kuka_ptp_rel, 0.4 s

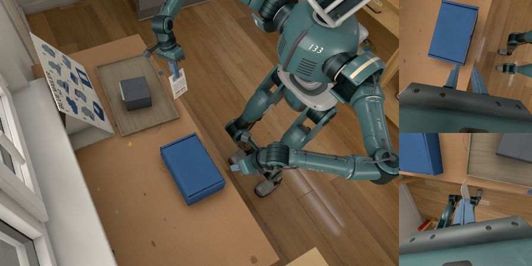R joints 112 53 -117 91 122 -74 19, 482 -247 208, -7 34 -94, 18 -92 -35, 0. L joints 90 56 -89 98 103 -67 -54, 509 198 193, 16 -43 -89, -98 3 -18, 28. Torso joints 401. Base. Camera 936 486 1156, -34 -41 -85, -83 56 6

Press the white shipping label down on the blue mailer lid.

R: PTP_REL {A1 2.99, A2 -6.85, A3 -3.66, A4 8.25, A5 -7.32, A6 18.19, A7 41.13}
L: PTP_REL {A1 -0.59, A2 -7.99, A3 0.09, A4 -9.55, A5 1.77, A6 -2.02, A7 -1.67}
SET_torso({t1 1.1})
